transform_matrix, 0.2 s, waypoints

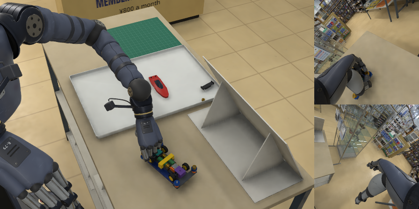R 473 -189 468, 0 0 -100, 100 0 0, 96, tips 15 -12 123, 21 106 124, 4 106 125, -13 107 122, -28 104 102. L 432 248 39, 0 0 -100, -65 76 0, 2, tips 17 -34 106, 18 -58 108, 7 -44 67, -10 -42 60, -21 -40 54. Base. Camera 789 -417 1010, -30 65 -70, 91 42 0
right matrix: 0.001 1.000 -0.001 0.473 1.000 -0.001 0.000 -0.189 0.000 -0.001 -1.000 0.468; gripper: 0.096; thumb: 0.015 -0.012 0.123; index: 0.021 0.106 0.124; middle: 0.004 0.106 0.125; ring: -0.013 0.107 0.122; little: -0.028 0.104 0.102
left matrix: -0.758 -0.652 0.001 0.432 -0.652 0.758 -0.002 0.248 0.001 -0.002 -1.000 0.039; gripper: 0.002; thumb: 0.017 -0.034 0.106; index: 0.018 -0.058 0.108; middle: 0.007 -0.044 0.067; ring: -0.010 -0.042 0.060; little: -0.021 -0.040 0.054
base: 0.000 0.000 0.000

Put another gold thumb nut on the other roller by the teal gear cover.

right matrix: 0.001 1.000 -0.001 0.472 1.000 -0.001 0.000 -0.189 0.000 -0.001 -1.000 0.468
left matrix: -0.758 -0.652 0.001 0.433 -0.652 0.758 -0.001 0.248 0.000 -0.002 -1.000 0.036; gripper: 0.000; thumb: 0.018 -0.035 0.106; index: 0.019 -0.056 0.107; ring: -0.010 -0.041 0.060; little: -0.020 -0.039 0.054
